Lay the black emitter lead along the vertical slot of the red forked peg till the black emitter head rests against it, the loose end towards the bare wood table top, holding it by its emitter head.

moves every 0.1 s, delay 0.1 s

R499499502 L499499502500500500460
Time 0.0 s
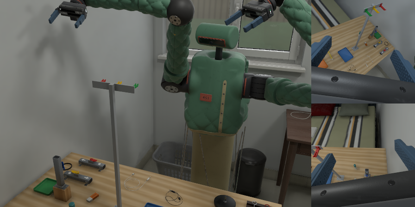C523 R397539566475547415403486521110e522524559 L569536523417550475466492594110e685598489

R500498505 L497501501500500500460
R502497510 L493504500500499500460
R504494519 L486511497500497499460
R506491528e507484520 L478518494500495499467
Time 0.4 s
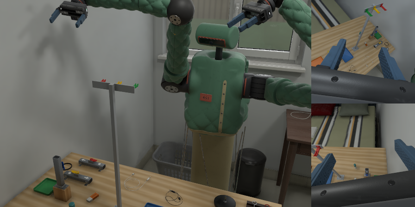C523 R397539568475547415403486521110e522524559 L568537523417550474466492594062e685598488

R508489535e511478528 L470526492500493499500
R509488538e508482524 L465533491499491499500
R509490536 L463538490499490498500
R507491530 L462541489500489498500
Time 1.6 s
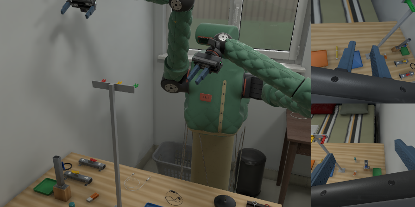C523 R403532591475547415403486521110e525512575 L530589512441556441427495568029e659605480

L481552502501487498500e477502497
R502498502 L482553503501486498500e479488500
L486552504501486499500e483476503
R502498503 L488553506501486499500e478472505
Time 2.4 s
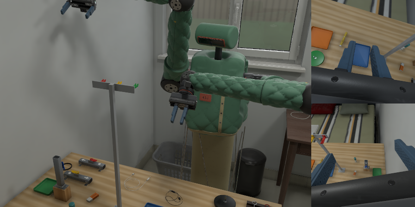C523 R403532591475547415403486521110e525512575 L516634514471560425406497535029e635591482

L496555508503486499500e458479511
L498556509503486499500e455482513
L500555509502487499500e455495510
L501557510502487499500e454504509
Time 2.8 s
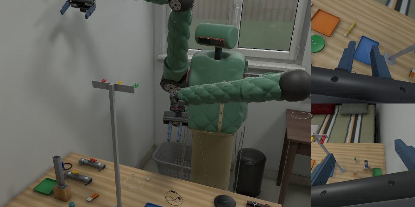C523 R403532591475547415403486521110e525512575 L514658517486562423401498516029e618580487

L502557510502487499500e457518504
L503555510502488499500e464533499
L505557510503489499500e469546496
L506557509502489499500e474549495
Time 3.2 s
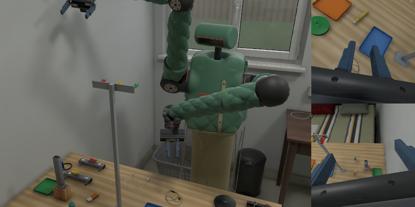C523 R403532591475547415403486521110e525512575 L515682520501564423400499498029e600586490

L507555508502489500500e479549496
L508556509502489500500e483551496
L509554507502490500500e487548497
L509550506501492500500e490543498
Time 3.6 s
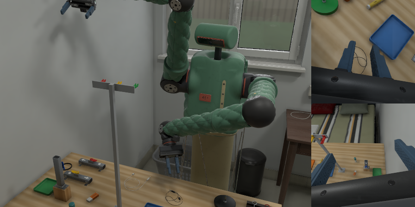C523 R403532591475547415403486521110e525512575 L517705523513566426402500482029e590605488

L509543504501495500500e494537499
L508535503e496528500
L506524501
L505515500
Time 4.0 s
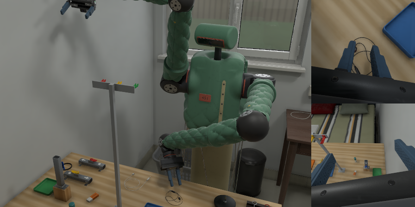C523 R403532591475547415403486521110e525513575 L520722525518567428403500476029e587620488

L503507500
hold
hold
hold
hold
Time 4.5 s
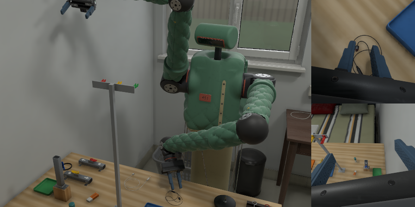C523 R403532591475547415403486521110e525512575 L521725524517567428403500477029e586623488

hold
R504497502 L502498501
R504496502 L502497502
hold
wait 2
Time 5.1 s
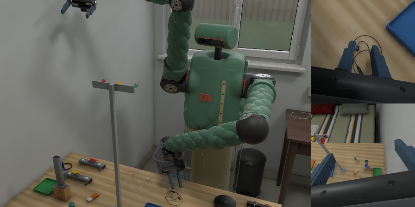C523 R404531591475547415403486521110e526512575 L521725525517567428403500477029e587623488

L503501498500499500489
L505504495
L507509492
L508513491
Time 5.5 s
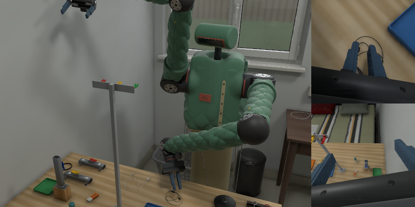C523 R403531591475547415403486521110e526512575 L522726523518567428403500476018e587623488

L507515492
L505514495
L503512498
L502510499
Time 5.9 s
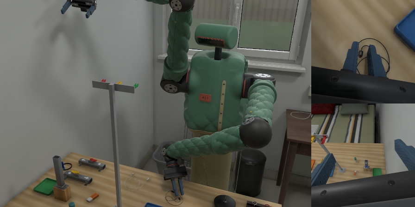C523 R404531591475547415403486521110e526512575 L524732520518567428403500476018e589626487

L501506500
L501503501
Le498500501
hold
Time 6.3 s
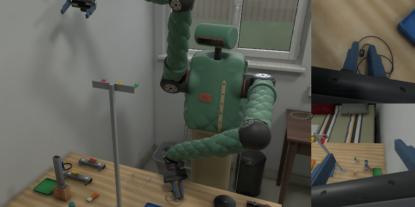C523 R403531591475547415403486521110e526512575 L524736520518567428403500476018e589629487

hold
hold
L501499500500499501482
hold
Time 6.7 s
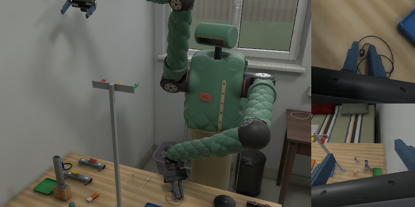C523 R404531591475547415403486521110e526512575 L524736520518567428403500476018e589628487

hold
hold
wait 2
L501493501
L501486501
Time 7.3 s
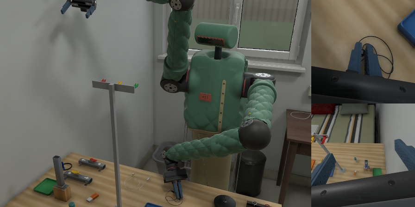C523 R403531591475547415403486521110e526512575 L524736520518567428403500475008e589629487

L500475501500501500500
L500465501500502500500
L499454501501503500500e510467498
L498446501501504500500e513460498
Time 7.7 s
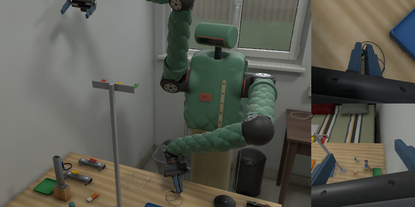C523 R404531591475547415403486521110e526512575 L524725520517567428403500477008e591623486

L497442501501504500500e516458498
L497442502502504500500e516460500
L496442502502505500500e519461500
R502499501 L496442501502505500500e519462502
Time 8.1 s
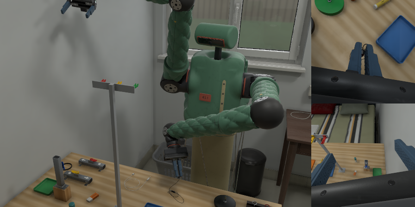C523 R404531591475547415403486521110e526512575 L522702520512569429401500483008e597606486

L496442501502505500500e520463503
L495442501502505500500e521465503
L495441502502505501500e522467504
L496442502502505501500e522469505
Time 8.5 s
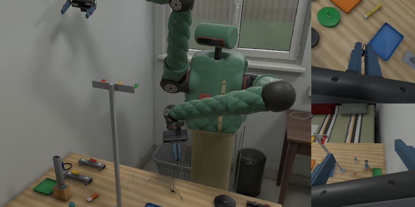C523 R404531591475547415403486521110e526512575 L520678521507572431400500491008e604589487

L496441501502506500500e523469506
L495441501502506500500e523471506
L495441501502506500500e522473507
L495442502502506500500e521476507
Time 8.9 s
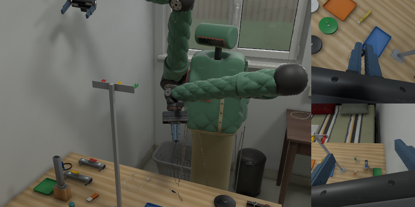C523 R404531591475547415403486521110e526512575 L517654521501574433400500499008e613576490

L496443502502506500500e521478507
L495442502502506500500e520479507
L495441501502506500500e519480507
L495442502502506500500e517482507
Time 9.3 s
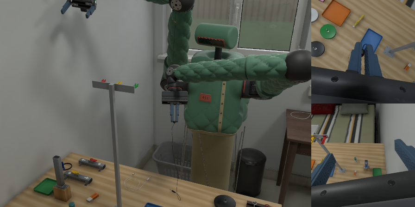C523 R404531591475547415403486521110e525512575 L515631522495576435400500507008e622565494

L495442502502506500500e515483508
L492443502502506500500e510485508
L487443503502506500500e503486508
L481445504502506500500e494487509
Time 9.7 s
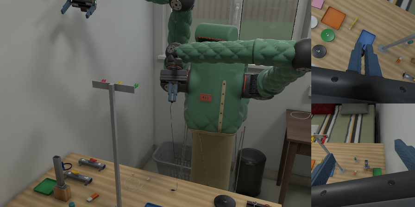C523 R404531591475547415403486521110e525512575 L512608522490578438401500516008e628556498

L473452505502506500500e484489509
L465457506502506499500
L458463507502505500500
L453471509502505500500
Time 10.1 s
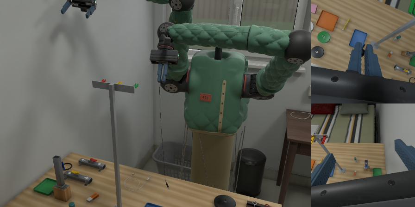C523 R404531591475547415403486521110e525512575 L499589524486580442403501524008e622549503

L449480509502506500500
L446487510501506500500
L444494509501505500500
L445497509501505500500
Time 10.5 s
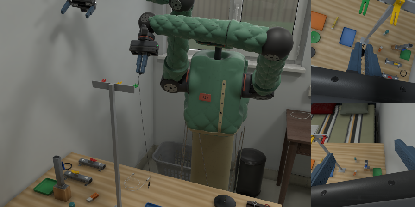C523 R403531591475547415403486521110e526512575 L477582528483582446405501531008e604548508

L448500509501505500500
L453500509501504501500
L462500507501503501500
L470500506
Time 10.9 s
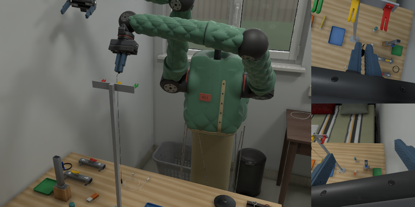C523 R403532591475547415403486521110e526512575 L458582530481583448407501536008e586550515

L481500504500502501500
L489499503
hold
L500499501500500500500
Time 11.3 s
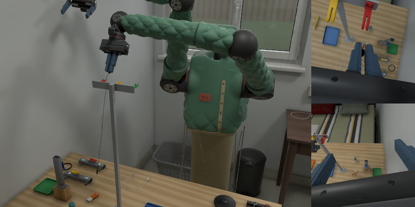C523 R404531591475547415403486521110e526512575 L448582532479584449408500539008e578551518

hold
hold
hold
hold
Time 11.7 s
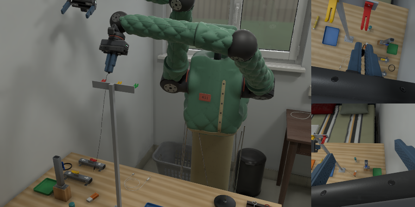C523 R404531591475547415403486521110e526512575 L447582532479584449408500539008e577552519

L502498501
hold
hold
hold
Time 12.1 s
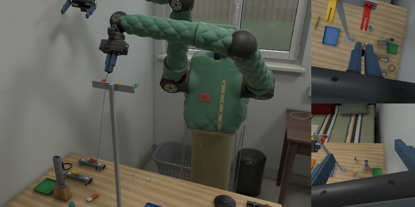C523 R404531591475547415403486521110e526512575 L447582532479584449408500539008e577552519

hold
hold
hold
hold
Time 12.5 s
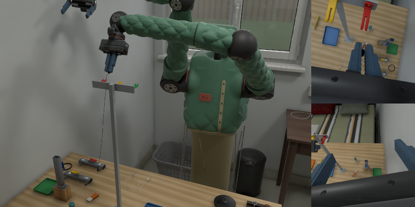C523 R404531591475547415403486521110e526512575 L447582532479584449408500539008e577552519

hold
hold
hold
hold
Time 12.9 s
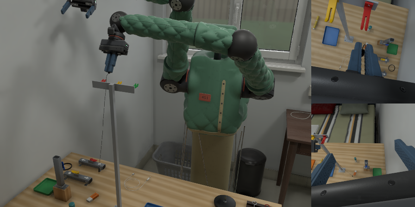C523 R404531591475547415403486521110e526512575 L447582532479584449408500539008e577552519

hold
hold
hold
hold
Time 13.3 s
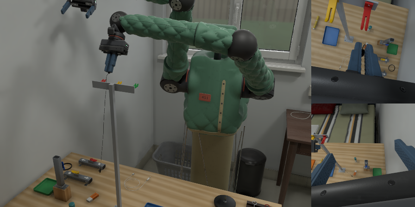C523 R404531591475547415403486521110e526512575 L447582532479584449408500539008e577552519

hold
hold
hold
hold
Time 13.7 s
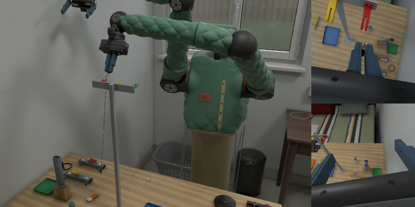C523 R404531591475547415403486521110e526512575 L447582532479584449408500539008e577552519

hold
hold
hold
hold
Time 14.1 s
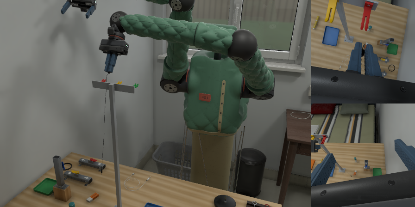C523 R404531591475547415403486521110e526512575 L447582532479584449408500539008e577552519

hold
hold
hold
hold
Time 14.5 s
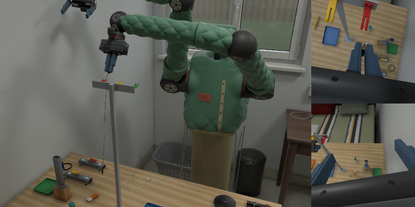C523 R404531591475547415403486521110e526512575 L447582532479584449408500539008e577552519

hold
hold
hold
hold
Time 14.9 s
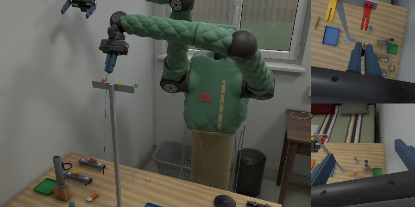C523 R404531591475547415403486521110e526512575 L447582532479584449408500539008e577552519

hold
hold
hold
hold
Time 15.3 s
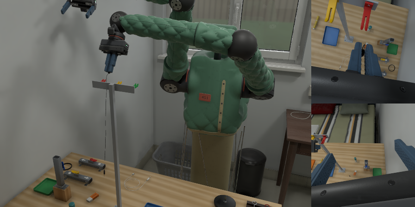C523 R404531591475547415403486521110e526512575 L447582532479584449408500539008e577552519

hold
hold
hold
hold
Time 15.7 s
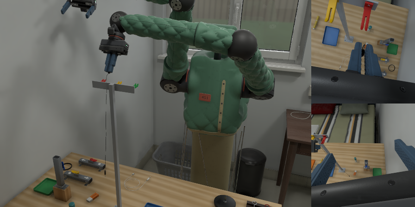C523 R404531591475547415403486521110e526512575 L447582532479584449408500539008e577552519

hold
hold
hold
hold
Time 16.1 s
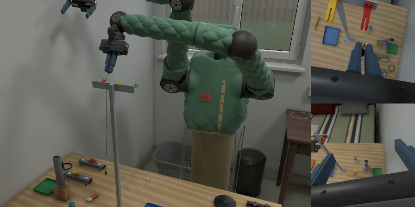C523 R404531591475547415403486521110e526512575 L447582532479584449408500539008e577552519

L502500497
L501502493
L500503488
L499503485
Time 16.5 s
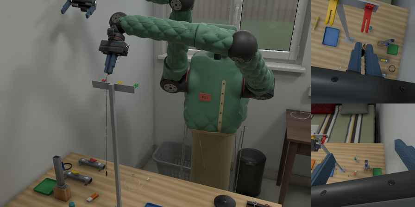C523 R404531591475547415403486521110e526512575 L447583531479584449408500539008e577552518

L498502484
L497500486
L496498488
L496498489
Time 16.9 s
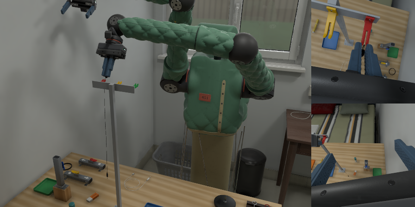C523 R404531591475547415403486521110e526512575 L445584523479584450408500539008e577554517

L497499490
L498499491
L498500493
L499501494
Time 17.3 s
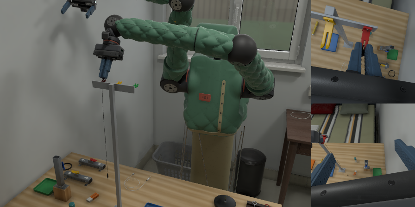C523 R403531591475547415403486521110e526512575 L443584519479584450408500539008e577555516

L499502497
L500501499
L501500501
L501500501
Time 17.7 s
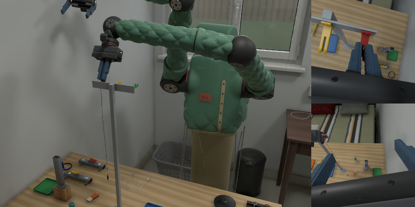C523 R404531591475547415403486521110e526512575 L442586517479584449408500539008e576556516

hold
hold
hold
hold
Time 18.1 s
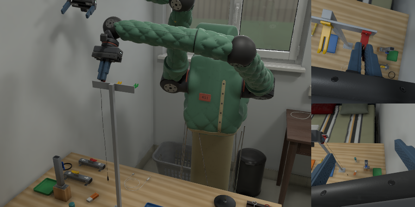C523 R404531591475547415403486521110e526512575 L442586517479584449408500539008e576556516

hold
hold
hold
hold
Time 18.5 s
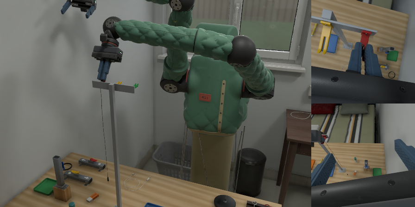C523 R404531591475547415403486521110e526512575 L442586517479584449408500539008e576556516

hold
hold
hold
hold
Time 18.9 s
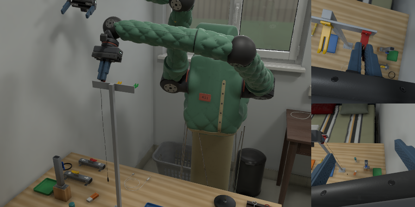C523 R404531591475547415403486521110e526512575 L442586517479584449408500539008e576556516

hold
hold
hold
hold
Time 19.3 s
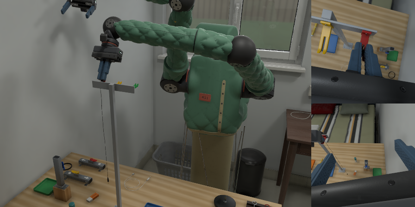C523 R404531591475547415403486521110e526512575 L442586517479584449408500539008e576556516

hold
hold
hold
hold
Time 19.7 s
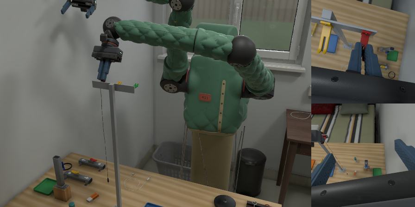C523 R404531591475547415403486521110e526512575 L442586517479584449408500539008e576556516

hold
hold
hold
hold
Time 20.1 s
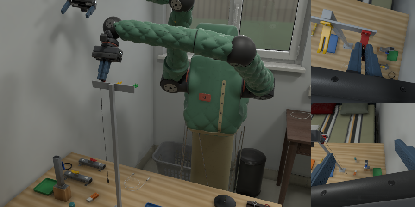C523 R404531591475547415403486521110e526512575 L442586517479584449408500539008e576556516

hold
hold
hold
hold
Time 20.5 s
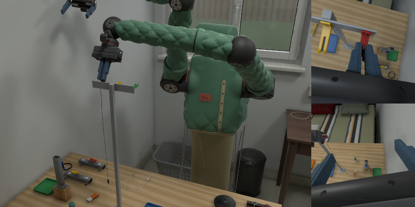C523 R404531591475547415403486521110e526512575 L442586517479584449408500539008e576556516

hold
hold
hold
hold
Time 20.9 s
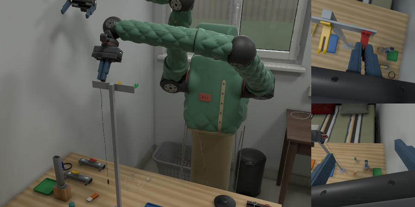C523 R404531591475547415403486521110e526512575 L442586517479584449408500539008e576556516

hold
hold
hold
hold
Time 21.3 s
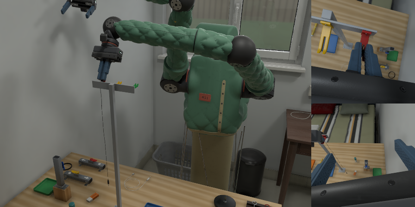C523 R404531591475547415403486521110e526512575 L442586517479584449408500539008e576556516

hold
hold
hold
hold
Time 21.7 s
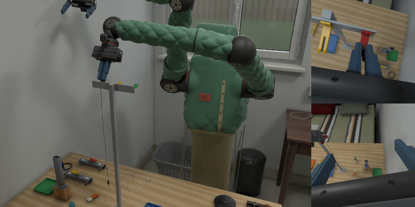C523 R404531591475547415403486521110e526512575 L442586517479584449408500539008e576556516

hold
hold
hold
hold
